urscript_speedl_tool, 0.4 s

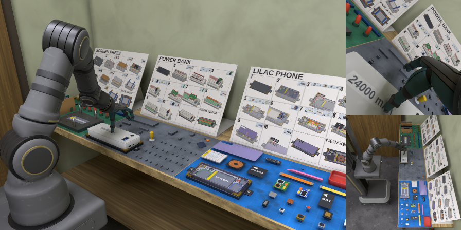R -211 441 1021, 10 98 14, 60 -17 78, 81, tips 12 -12 103, 18 87 105, 4 90 105. Base. Camera 494, -1 37 93, 100 2 0

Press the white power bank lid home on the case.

speedl(in_tool([0.000, -0.005, 0.021, 0.00, 0.00, 0.00]), a=5)
rq_move(2)
set_thumb([0.001, 0.003, 0.000])
set_index([0.000, 0.000, 0.000])
set_middle([0.000, 0.000, 0.000])
set_base([0.000, 0.000, 0.000])
